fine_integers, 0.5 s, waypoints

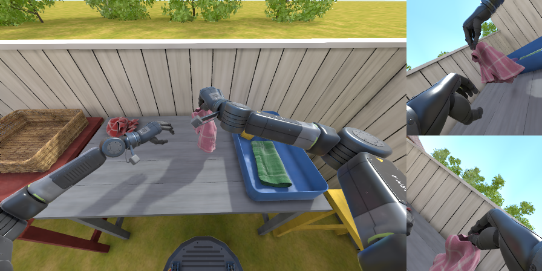R 576 5 1072, 60 24 -77, 71 29 64, 0, tips 15 43 124, 21 51 126, 4 49 125, -12 47 122, -27 49 110. L 532 161 933, 44 -46 -78, -54 55 -63, 34, tips 15 -22 124, 21 -71 125, 4 -72 125, -12 -72 122, -28 -74 109. Base. Head 0 43. Camera 96 1 1383, 70 0 -71, 0 -100 0
57589,461,107225,14750,21848,7933,0,1522,4283,12427,2111,5061,12572,365,4916,12537,-1235,4707,12163,-2720,4925,10964,53224,16110,93303,-10345,25457,-9082,3434,1502,-2239,12384,2074,-7106,12521,369,-7240,12508,-1247,-7231,12165,-2753,-7440,10935,0,0,0,-5,7496

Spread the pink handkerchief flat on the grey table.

57550,466,110729,13712,22659,8415,0,2028,7712,10479,1879,2874,11478,488,3856,11942,-1248,4742,12159,-2709,4963,10962,52738,14685,95337,-8882,24031,-12180,3392,1499,-2220,12507,2076,-7167,12575,470,-7163,12540,-1249,-7198,12168,-2752,-7373,10935,-4,-5,-1,-2,7496
